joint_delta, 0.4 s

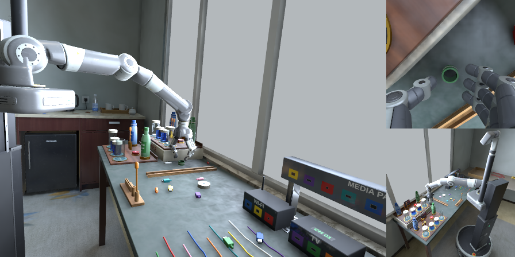R joints -52 82 -25 45 10 66 33, 612 487 58, 3 -2 -100, 95 -31 4, 51, tips 0 -38 176, 30 36 178, 0 36 178, -30 36 178. Torso joints 878. Base. Camera 628 -779 421, 3 99 -15, 100 -2 8

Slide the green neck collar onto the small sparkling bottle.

R499503502501504490503501t500500500i500500500m500500500r500500500 B500500500
